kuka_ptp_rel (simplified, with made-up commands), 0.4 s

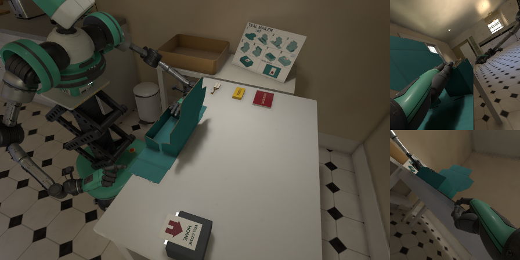R joints -16 34 12 91 138 -54 -111, 427 -302 701, 57 52 -64, 47 44 77, 0, tips 32 78 95, 29 110 121, 5 41 64, -9 38 58, -22 38 55. L joints 44 41 -47 74 137 -62 -90, 516 93 760, -1 -68 -73, -18 72 -67, 28, tips 49 -106 74, 27 -144 97, 4 -153 101, -18 -145 98, -40 -123 86. Torso joints 187. Base. Camera 925 -642 1476, -28 67 -69, 92 39 1

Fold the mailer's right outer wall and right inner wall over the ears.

R: PTP_REL {A1 7.51, A2 0.05, A3 -3.88, A4 -6.90, A5 0.98, A6 -1.01, A7 -1.24}
L: PTP_REL {A1 -0.41, A2 0.21, A3 0.12, A4 0.44, A5 0.30, A6 0.08, A7 0.45}
L: GRIP(28.9)
L: SET_thumb({thumb_x 1.2, thumb_y -0.4, thumb_z -0.8})
L: SET_little({little_x -0.7, little_y 0.6, little_z -0.9})
